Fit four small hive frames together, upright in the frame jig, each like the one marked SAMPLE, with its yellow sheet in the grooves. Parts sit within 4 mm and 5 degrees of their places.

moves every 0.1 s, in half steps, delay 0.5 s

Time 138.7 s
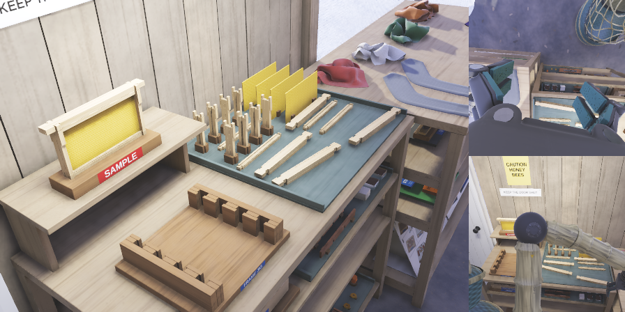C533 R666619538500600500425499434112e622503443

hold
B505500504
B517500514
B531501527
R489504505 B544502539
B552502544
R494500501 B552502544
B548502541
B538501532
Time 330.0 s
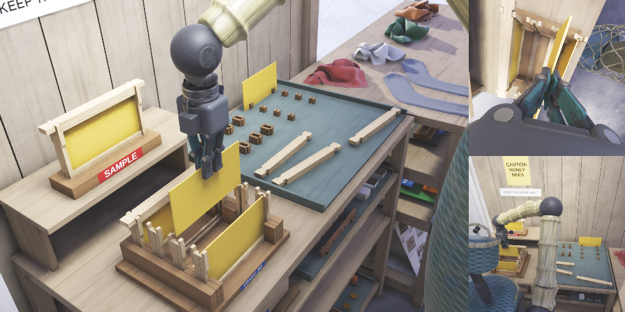C533 R479628437502600501580499440002e573518491

R502506499500498500500
R500510500
R500512500
R500516500
R500516500
R500516500
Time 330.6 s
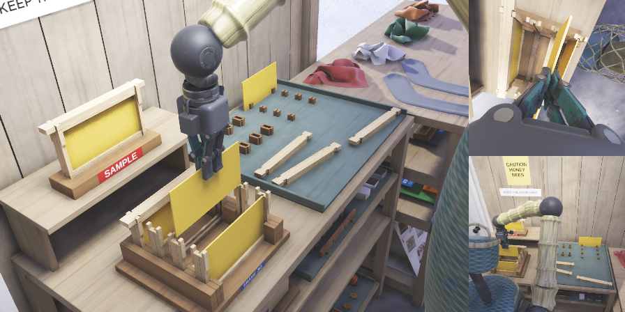C533 R479628437502600501581499441002e572519491

R500514500
R500508500
R500504500
hold
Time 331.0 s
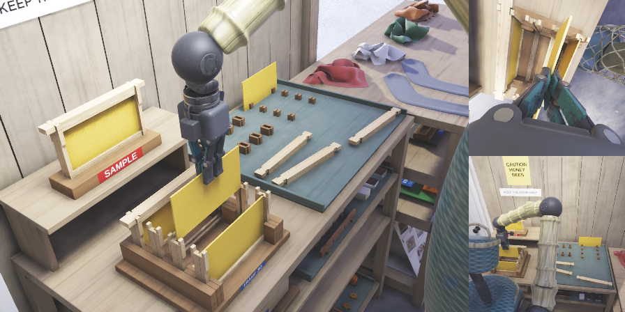C533 R479632437502600501581499441002e571519491

hold
hold
R499508498
R499520498
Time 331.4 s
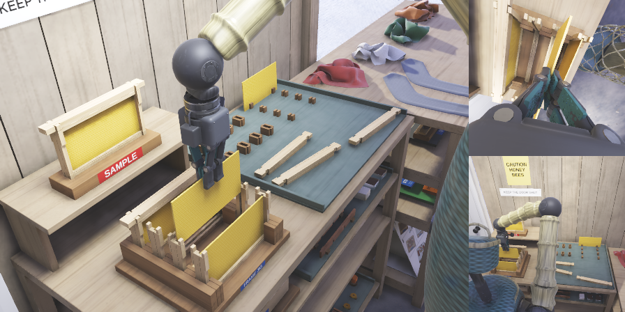C533 R479634437502600501581499441002e570520491

R500538500e483514501
R500550500e479518503
R500554500e476520500
R502554499e475518498
R502554499e476518495
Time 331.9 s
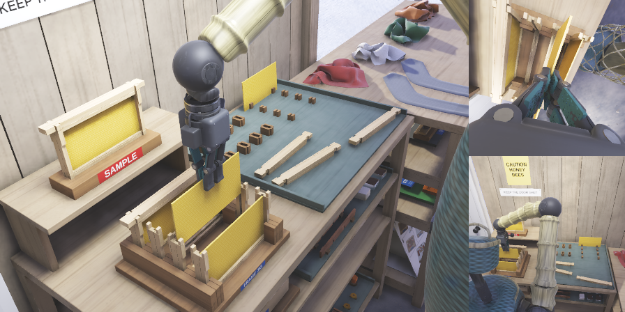C533 R479636437502600501581499441002e569521490

R500548500e478516494
R500538500e483514497
R500526500e487510499
R501518497e490508498
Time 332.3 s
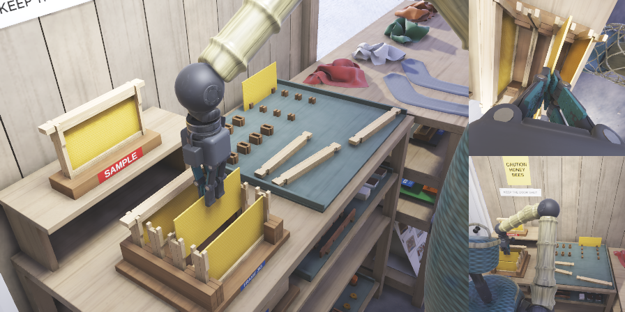C533 R479648437502600501581499441002e564525491

R501514497
hold
R500506500
hold
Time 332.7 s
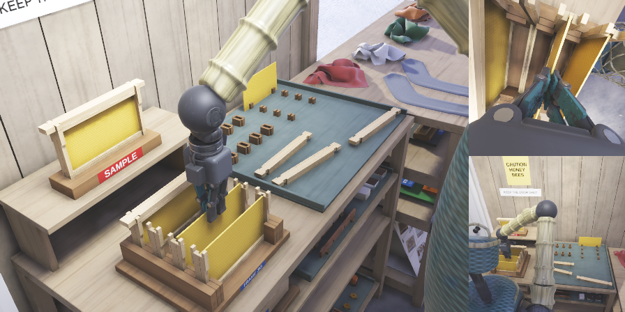C533 R479656437502600501581499441002e560528490

hold
R500506500500500500528
hold
hold
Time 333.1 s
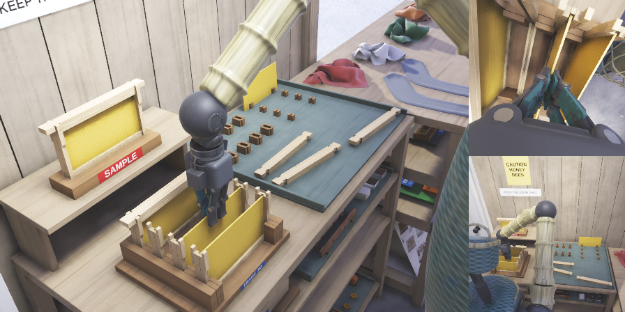C533 R479658437502600502581500441002e559528489

hold
R502496499
R500484500
R500470504
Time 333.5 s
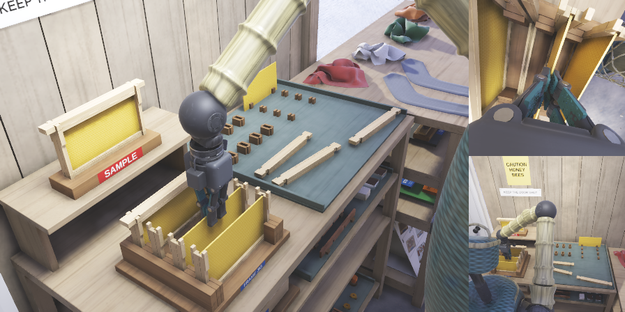C533 R479658437502600502581499441017e559529489

R503452523
R509442546
R515446574e558488553
R519460597e561498563
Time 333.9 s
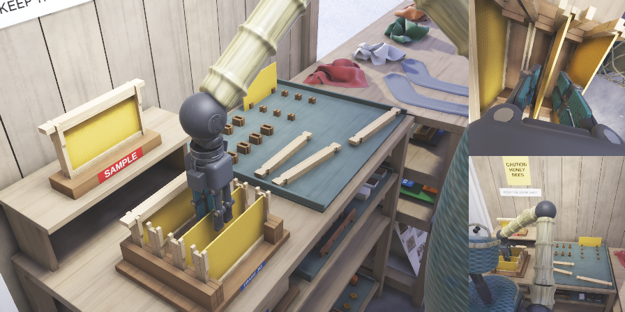C533 R479657437502600502581499441034e560528489

R519474607e560504566
R519484607e555508561
R520492609e552510558
R520494609e552512554
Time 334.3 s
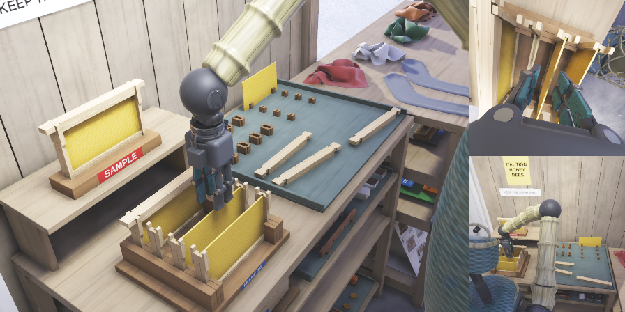C533 R481646447502600501581500441034e569525496

R519496612e551516552
R518496610e550518550
R518496610e549518546
R521496611e548520544
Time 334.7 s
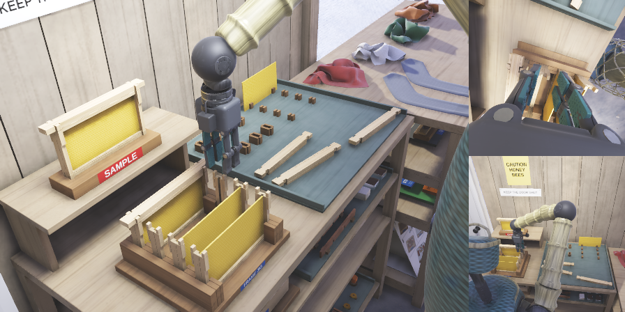C533 R485642470502600501581499441034e582526510

R521496611e547522543
R520496609e544522540
R518496610e540522537
R518496610e539522533
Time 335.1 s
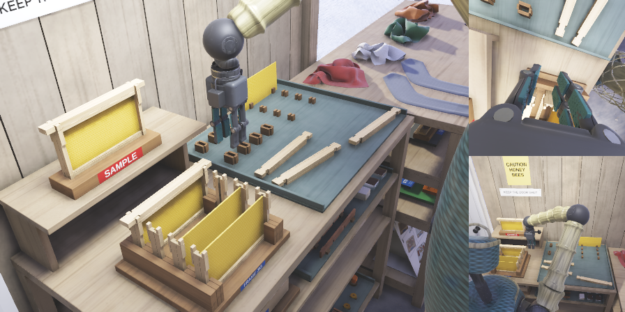C533 R489641495502600500581499441034e593530522

R521496611e536524532
R521498611e533526531
R519496612e530526528
R518498610e526526524
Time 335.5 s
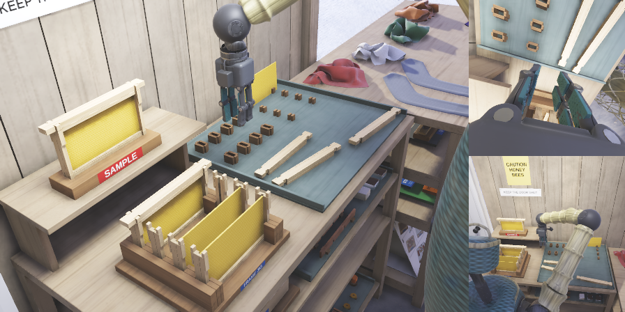C533 R494640519502600500581498441034e603536531

R520496609e523526523
R520496609e519526522
R520496609e513526520
R518496610e511528519
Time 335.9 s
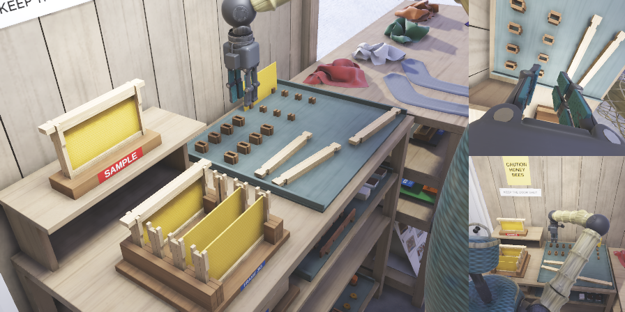C533 R498640543502600500581498441034e610541538

R519496612e506530519
R520496609e501530517
R520498609e496530515
R520498609e489532516
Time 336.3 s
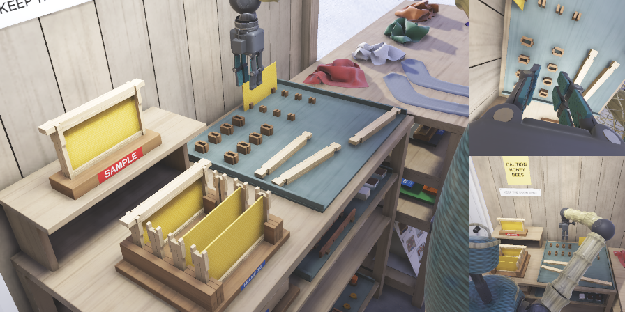C533 R503639567502600500581498441034e615548543

R517502608e484534514
R517508608e478542514
R518518606
R518530599
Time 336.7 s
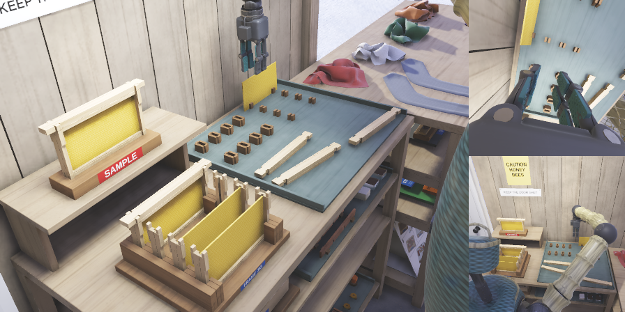C533 R507638591502600499581498441034e615555547

R510544572
R503552540
R500544515504500500500
R501530502
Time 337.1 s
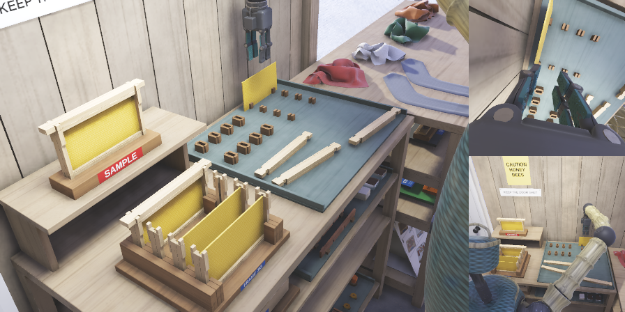C533 R511640615502600499581497441034e610564551

R498514496
R498506496
hold
R499500498
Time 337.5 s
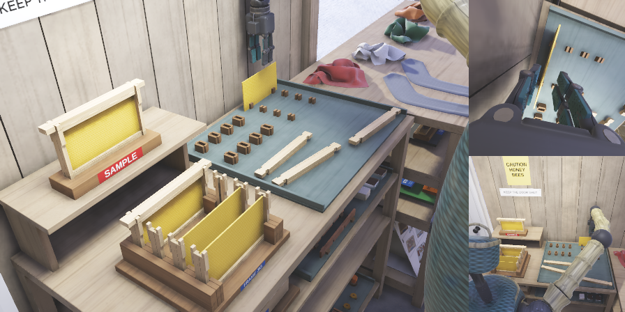C533 R513650626502600499581498441034e605572553

hold
hold
hold
hold
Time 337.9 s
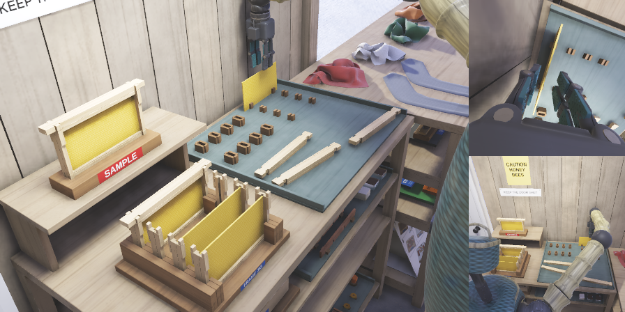C533 R513652626502600500581498441034e606572553

hold
R498498496
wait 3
R502508499
R502518499
R502532499
